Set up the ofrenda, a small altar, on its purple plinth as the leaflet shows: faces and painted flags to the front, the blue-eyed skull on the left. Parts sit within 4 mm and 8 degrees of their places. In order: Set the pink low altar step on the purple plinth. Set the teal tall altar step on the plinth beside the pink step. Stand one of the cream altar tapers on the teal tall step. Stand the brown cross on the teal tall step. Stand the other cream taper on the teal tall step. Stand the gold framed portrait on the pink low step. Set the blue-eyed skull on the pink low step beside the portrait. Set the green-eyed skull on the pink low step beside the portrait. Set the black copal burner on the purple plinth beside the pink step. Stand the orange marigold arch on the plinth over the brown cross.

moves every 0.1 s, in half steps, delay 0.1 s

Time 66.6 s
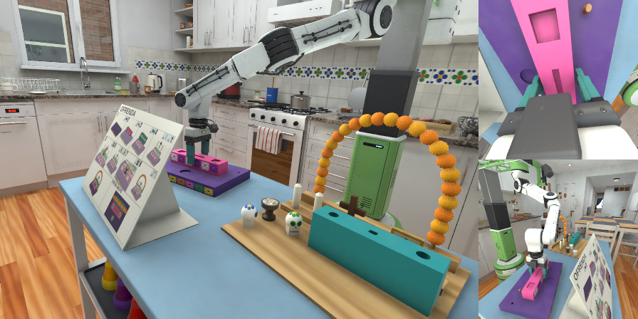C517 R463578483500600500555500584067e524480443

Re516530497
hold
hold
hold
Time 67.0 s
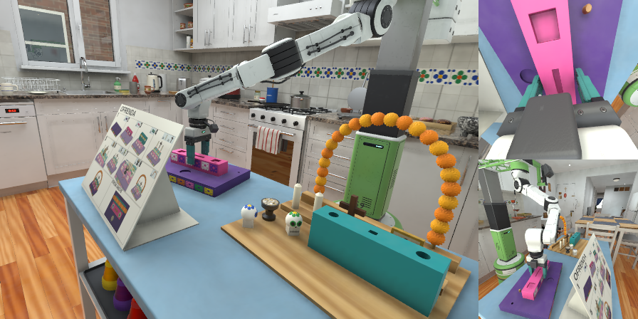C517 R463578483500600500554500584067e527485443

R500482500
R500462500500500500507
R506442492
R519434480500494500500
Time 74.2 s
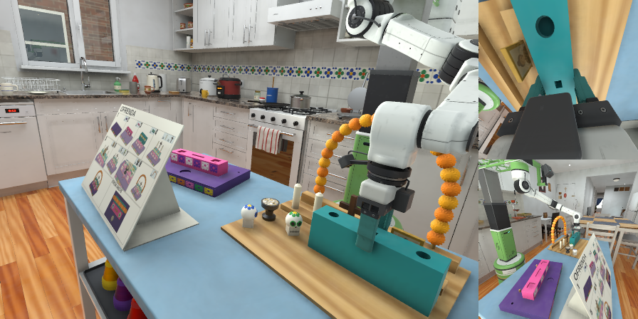C517 R568573358501600500425501434056e630485404

R499464502
R496438507e516464491
R491418513e519454488
R485410525e517454489
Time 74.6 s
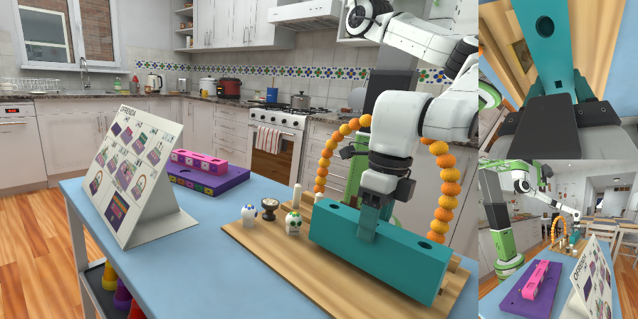C517 R568569358500600500425501434056e632481403

R473416542500504500500e512460490
R463430557500516500500e503466491
R452446571500528500500e493474490
R445466581502536501500e480484489
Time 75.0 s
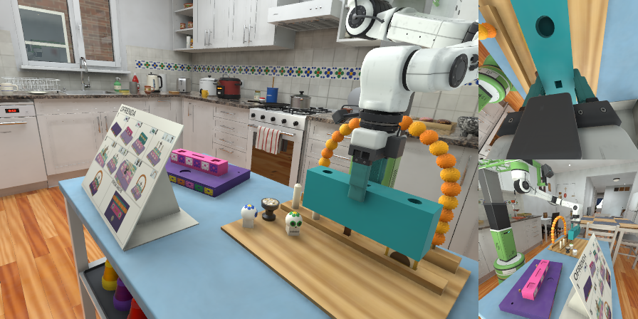C517 R562550367501600500422501438056e635473401

R441482589502542501500e469492488
R440492591500548500500e463498488
R440494593500552500500e454498487
R440496593500558500500e448498486
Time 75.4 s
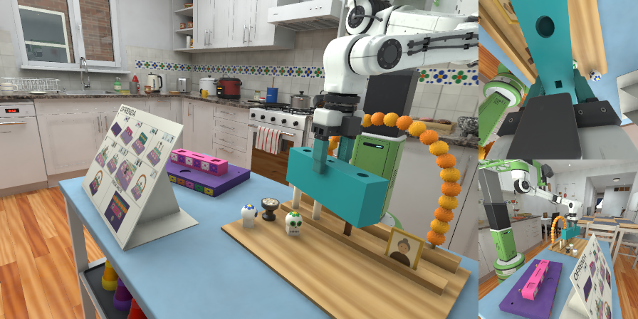C517 R549545385500600500406500465056e629470399

R440496591500560500500e440498487
R440496591502562501500e432498489
R440496591502564501500e426498491
R440498593500566500500e419498493
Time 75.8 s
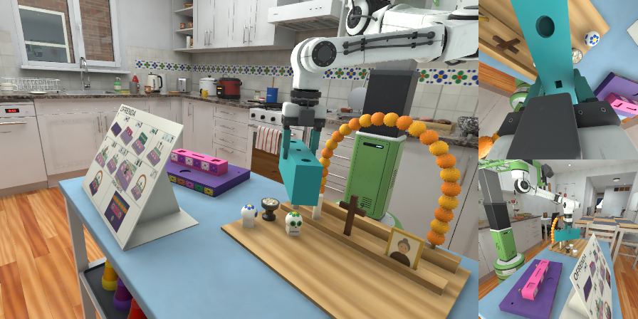C517 R536545404500600500400500509056e616470395

R440496593500568500500e411498497
R440496591500570500500e408494500
R440496591500570500500e404494506
R440496591500570500500e402498513
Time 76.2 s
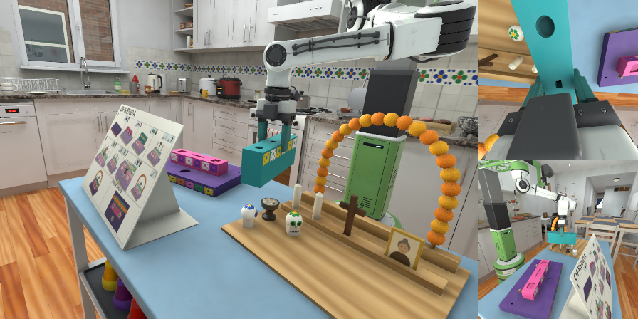C517 R522545424500600500418500557056e597470394

R440494591501568502500e403496519
R440496591501568502500e400498528
R440496591500566500500e398496535
R440496593500564500500e399498541
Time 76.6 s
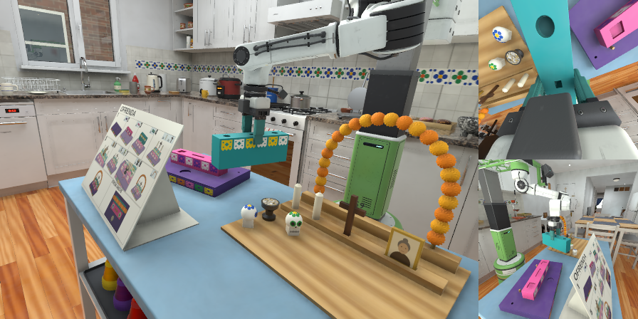C517 R509545443500600500458500591056e576469398

R440494593500562500500e403496546
R440496591501560502500e405496553
R439496589501558502500e410496560
R440496591500554500500e413496566
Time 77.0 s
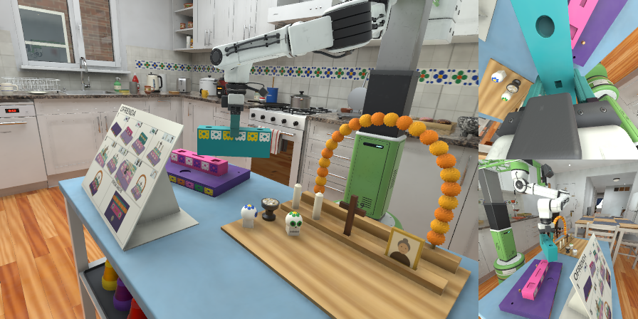C517 R495545463500600500504500600056e554469408

R440496593500550500500e419498570
R440500591499544502500e423502577
R443506588499538502500e434508578
R451526575501528502500e445514575
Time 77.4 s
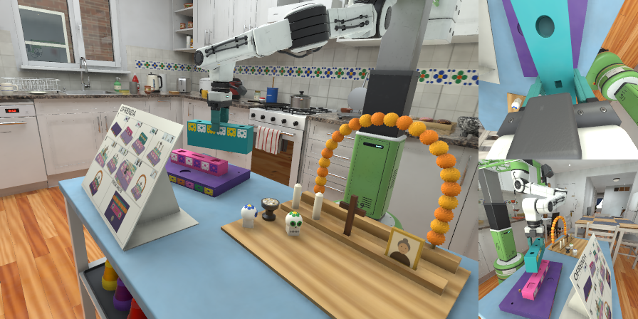C517 R481546482500600499541501591056e535469423

R461546560500518500500
R477556536500508500500
R489552518
R497538503
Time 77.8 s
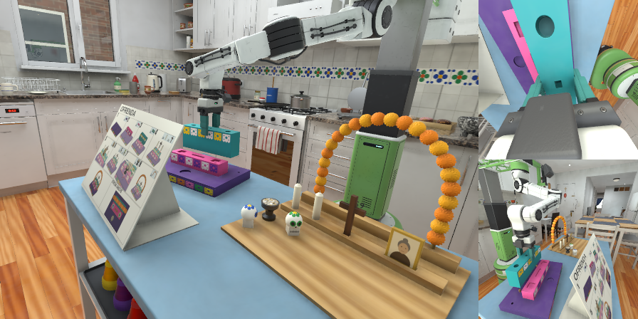C517 R473555495500600499555501583056e526474437

R498524499
R499510498
hold
R502496499
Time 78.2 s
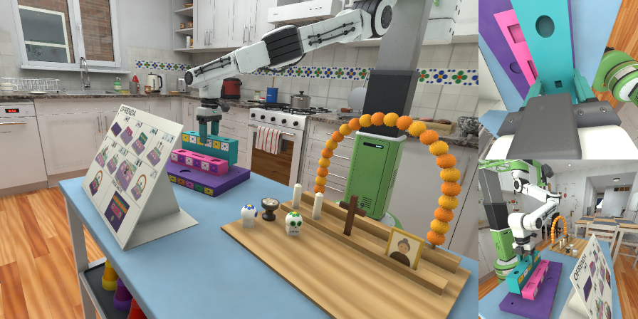C517 R472561496500600499555501584056e526478439

hold
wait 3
R500498500
R498498499
R497500497
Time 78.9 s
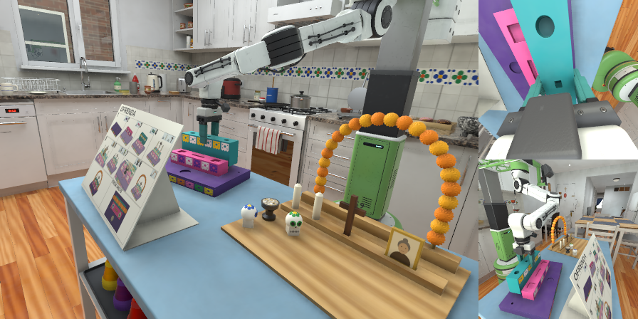C517 R472561496500600499555501584056e526478439

R496500495
hold
R499498498
hold
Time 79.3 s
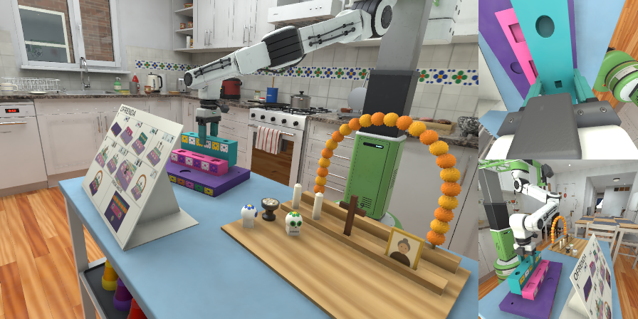C517 R471562495500600499555501584056e527478439

hold
R501498502
R501502502
R500506500
R500506500
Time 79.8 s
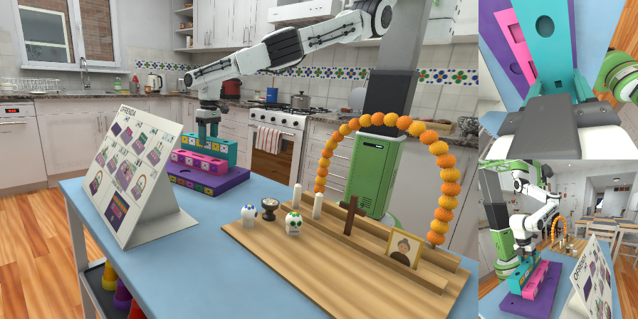C517 R471563495500600499555501584056e527479439

R500506500
R500506500e500500500
R500506500
R500506500
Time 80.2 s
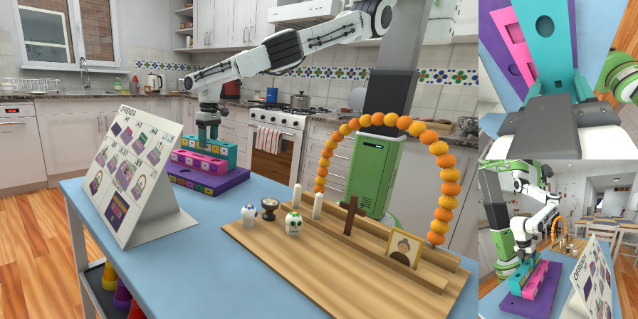C517 R471565495500600499555501584056e527480439

R500504500
R500500500
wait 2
R502500499500500500511
hold
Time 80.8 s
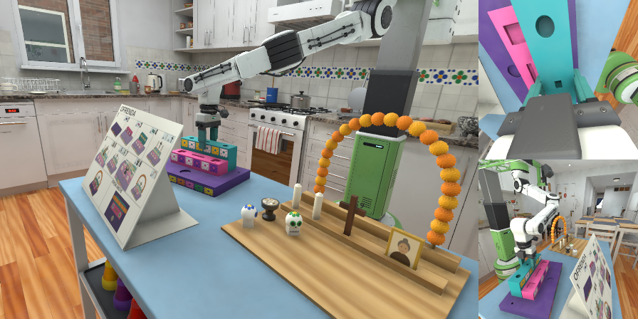C517 R471566495500600500555500584056e527481440

hold
hold
hold
hold
hold
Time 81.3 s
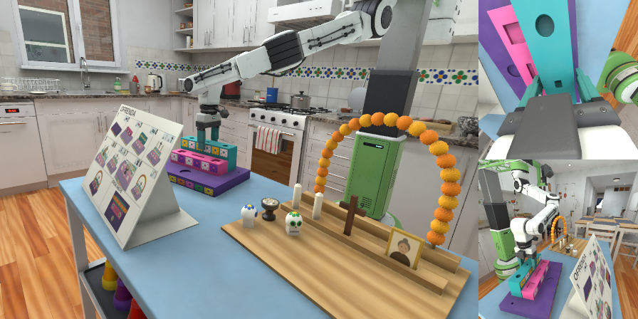C517 R471567495500600500555500584067e527481440

hold
R500484500
R502466499500500500471
R507446494e500466479
R514436483500502500500e507460467
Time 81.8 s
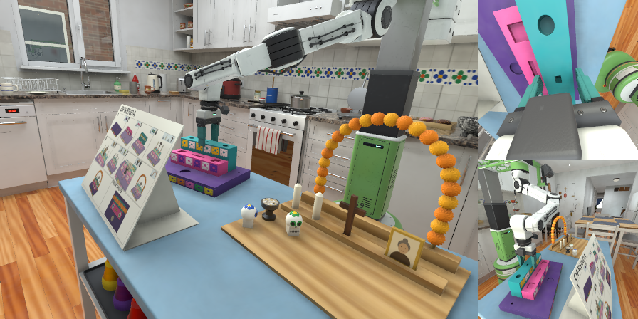C517 R472562494500600500555501584067e527479439

R535450458503512497500e528470441
R558476437505524496500e549486425
R567494424507534496500e567494415
R570500421509540495500e574498419
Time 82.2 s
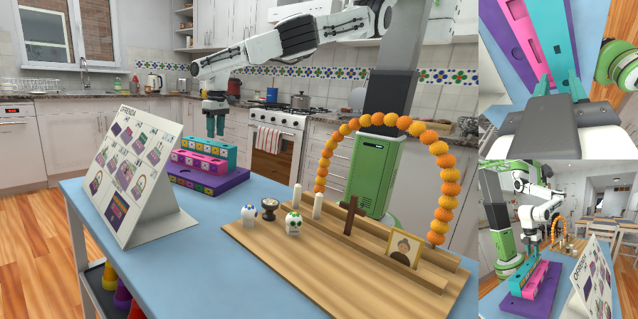C517 R481553484501600502565498576038e533473427

R570502421511546495500e580498424
R570500421513550494500e580496432
R570500421513552496500e584494437
R571500422514554498500e589494442
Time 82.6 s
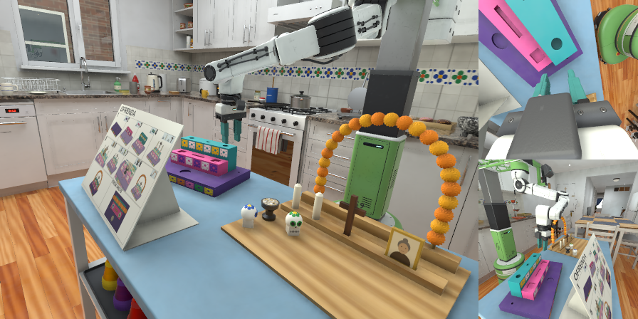C517 R496553468506599510587490549038e550472411

R571500422516556497500e589496450
R571502422516556499500e589496457
R571502422517556501500e591496462
R573500422519554501500e591496469
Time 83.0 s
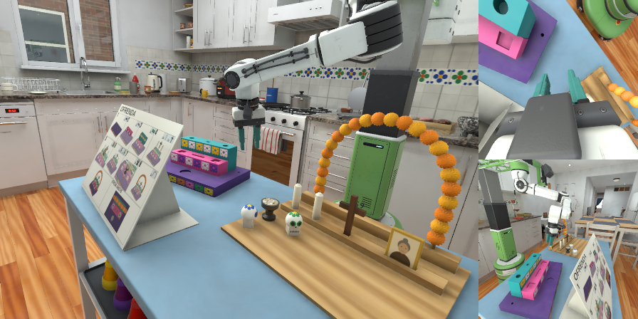C517 R512554451511598518599487509038e570471400

R570498421520552503500e589496476
R570500421518550505500e586494481
R570500421516546506500e581494486
R569500423516542504500e574494490
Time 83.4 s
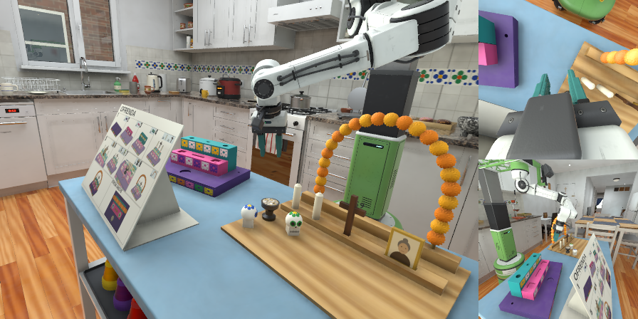C517 R527554434516595526595492470038e589470395

R564502429514534504500e567496494
R558504435511528503500e560494497
R543514449507518502500e540502501
R530526466504510501500e520510503
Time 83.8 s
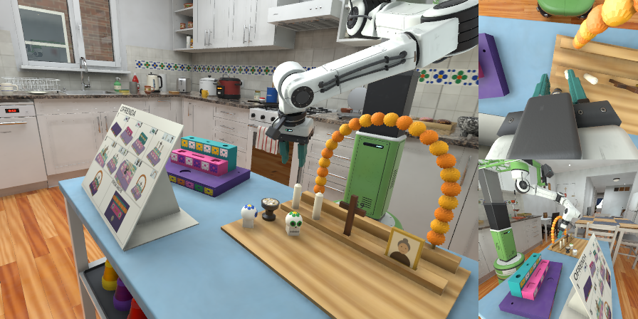C517 R541554420520593531585499448038e605469394

R516528483
R505522494
hold
hold
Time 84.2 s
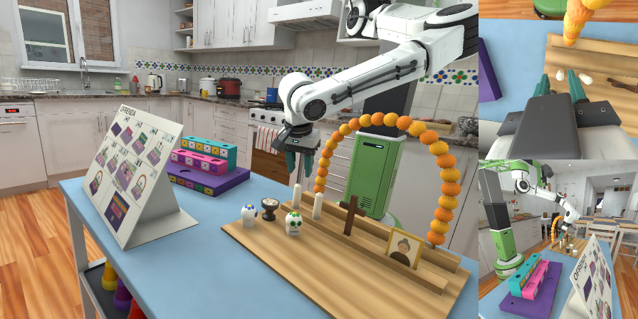C517 R544560417521593531584500446038e607471395

R500500500
hold
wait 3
R500512500
R502528499
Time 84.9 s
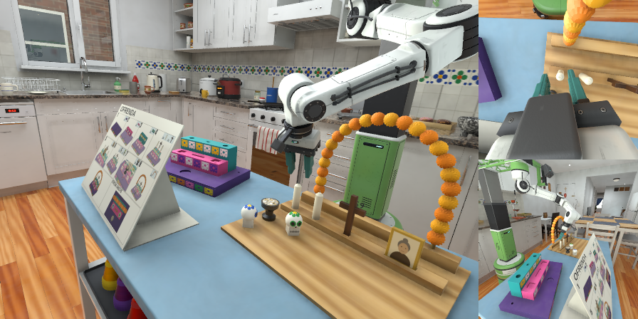C517 R544560416521593531584500446038e607472395

R502540499501500502500
R502544499
R500544500
R498542501e485520507
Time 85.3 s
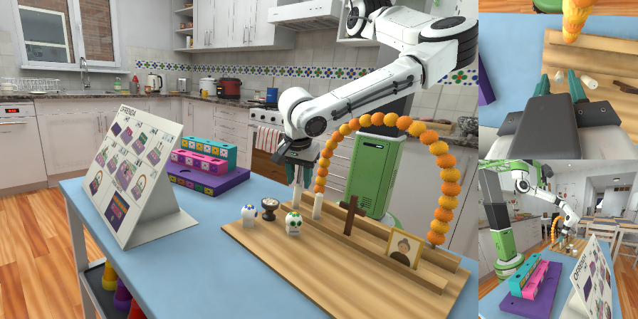C517 R544569416520593532584500446038e607477396

R500534500
R502524499
R500512500
hold
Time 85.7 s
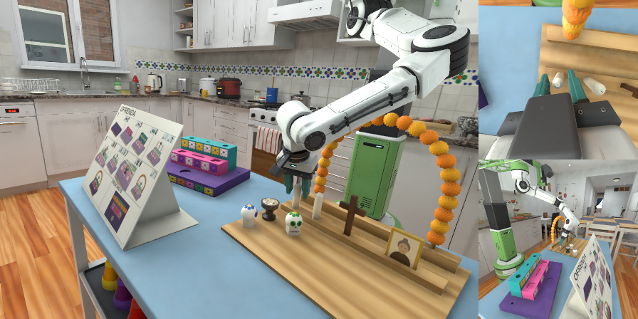C517 R544575416520593532584500446038e605481398

hold
R500500500500500500462
hold
hold
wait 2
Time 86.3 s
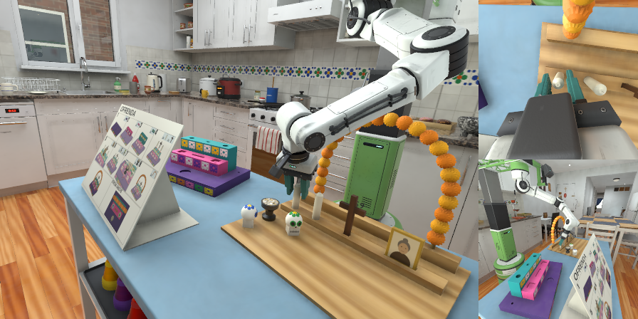C517 R544576416520593531584500446028e605481398

hold
hold
hold
R500482500
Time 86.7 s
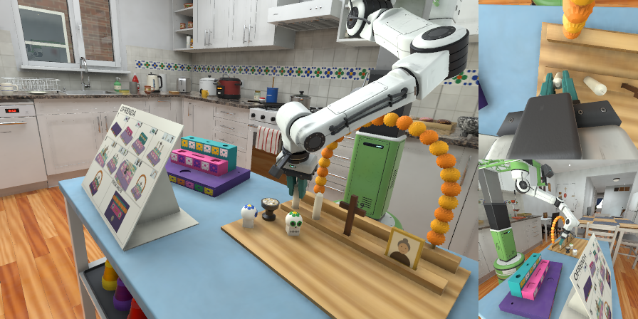C517 R544576416520593531584500446019e605481398

R499464502
R489446514
R475436528
R454444549e460476493
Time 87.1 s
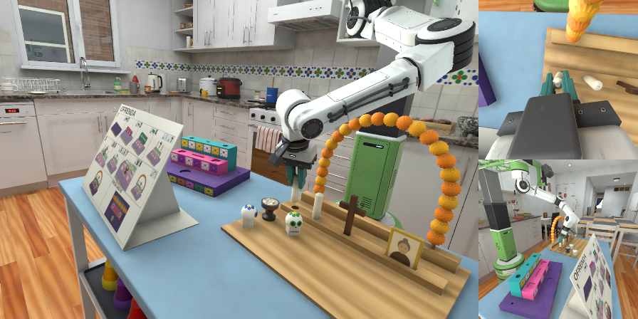C517 R542567418520593531584500446019e605478397

R438460566e437486498
R429470576e426500505
R427472576e424502510
R427470578e420500513
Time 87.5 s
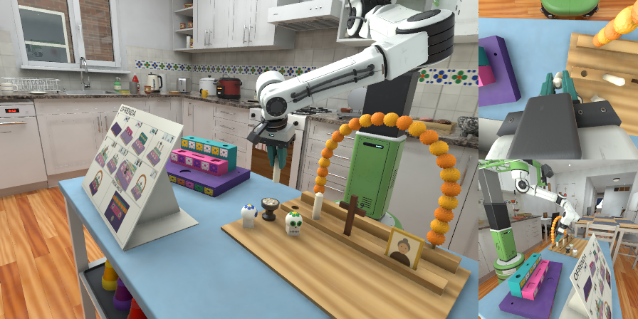C517 R531559430520593531584500446019e594475396

R427470578e418500518
R427472578e417500523
R429472578e416496527
R429472578e415494532
